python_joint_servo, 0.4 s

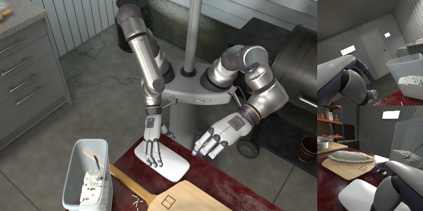R joints -22 33 106 68 -18 -39, 564 -26 922, 22 47 -85, 96 -24 12, 106, tips 17 -23 129, 30 126 131, 5 126 131, -19 127 127. L joints -13 47 24 24 55 -31, 724 93 1194, 31 -48 -82, -73 44 -53, 3, tips 16 -33 137, 24 -69 138, 5 -36 99, -11 -31 88. Camera 1195 55 1902, -65 -12 -75, -18 98 1
right.servo_j([-0.384, 0.576, 1.857, 1.191, -0.306, -0.679])
right.gripper.move(0.106)
right.move_thumb(0.017, -0.023, 0.129)
right.move_index(0.030, 0.126, 0.131)
right.move_middle(0.005, 0.126, 0.131)
right.move_ring(-0.019, 0.127, 0.127)
left.servo_j([-0.219, 0.828, 0.422, 0.411, 0.969, -0.540])
left.gripper.move(0.003)
left.move_thumb(0.016, -0.033, 0.137)
left.move_index(0.024, -0.069, 0.138)
left.move_middle(0.005, -0.036, 0.099)
left.move_ring(-0.011, -0.031, 0.088)

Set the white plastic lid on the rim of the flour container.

right.servo_j([-0.383, 0.595, 1.866, 1.109, -0.317, -0.593])
right.move_thumb(0.017, -0.023, 0.130)
right.move_index(0.030, 0.125, 0.130)
right.move_ring(-0.019, 0.126, 0.127)
left.servo_j([-0.218, 0.830, 0.419, 0.411, 0.970, -0.539])
left.move_thumb(0.017, -0.033, 0.137)
left.move_middle(0.005, -0.037, 0.098)
